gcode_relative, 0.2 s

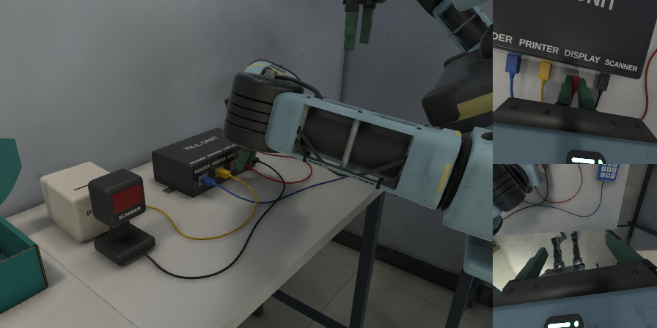R 391 -183 333, 0 0 -100, 0 -100 0, 110. L 602 -60 46, 40 -6 -91, -18 -98 -1, 13. Camera 168 697 443, 45 -79 -41, -87 -49 0

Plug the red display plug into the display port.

T2 G91 G1 X8.6 Y-1.4 Z0.2 A0.0 B0.0 C0.0 S0.0
